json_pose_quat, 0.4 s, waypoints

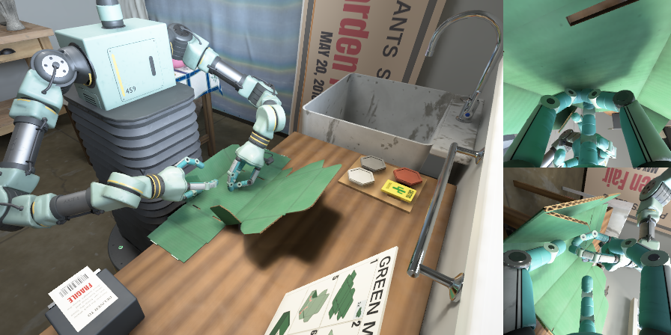R 430 -73 840, 9 91 -41, 31 36 88, 65, tips 0 -40 147, 35 20 147, -35 21 147. L 474 7 781, -15 -58 -80, 96 12 -26, 0, tips 0 -2 140, -1 -11 145, -10 -2 149. Base. Camera 931 -494 1362, -49 63 -60, 79 61 0
{"right": {"position": [0.430, -0.073, 0.840], "rotation": [0.048, -0.157, -0.824, -0.543], "gripper": 0.065, "thumb": [0.000, -0.040, 0.147], "index": [0.035, 0.020, 0.147], "middle": [-0.035, 0.021, 0.147]}, "left": {"position": [0.474, 0.007, 0.781], "rotation": [0.131, 0.598, 0.738, -0.284], "gripper": 0.000, "thumb": [0.000, -0.002, 0.140], "index": [-0.001, -0.011, 0.145], "middle": [-0.010, -0.002, 0.149]}, "base": [0.000, 0.000, 0.000]}

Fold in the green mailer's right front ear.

{"right": {"position": [0.446, -0.134, 0.863], "rotation": [0.020, -0.196, -0.781, -0.592], "gripper": 0.066, "thumb": [0.000, -0.041, 0.147], "index": [0.036, 0.021, 0.147], "middle": [-0.036, 0.021, 0.147]}, "left": {"position": [0.469, 0.007, 0.766], "rotation": [0.122, 0.598, 0.740, -0.283], "thumb": [0.000, 0.001, 0.144], "index": [-0.002, 0.001, 0.142], "middle": [0.004, 0.002, 0.142]}}
